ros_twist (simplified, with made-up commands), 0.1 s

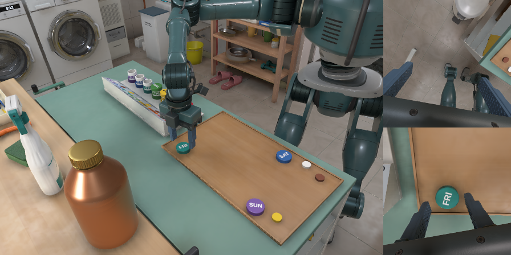R 494 -371 42, 0 0 -100, 15 99 0, 57. L 446 242 235, 0 0 -100, 0 -100 0, 110. Base. Camera 1046 -31 596, -69 -38 -62, -45 89 -5

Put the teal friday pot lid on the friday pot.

right_twist: {linear: {x: -0.007, y: -0.012, z: -0.002}, angular: {x: 0.00, y: 0.00, z: 0.00}}
right_gripper: {position: 0.057}
left_twist: {linear: {x: 0.000, y: 0.000, z: 0.000}, angular: {x: 0.00, y: 0.00, z: 0.00}}
left_gripper: {position: 0.110}
cmd_vel: {linear: {x: 0.000, y: 0.000}, angular: {z: 0.00}}
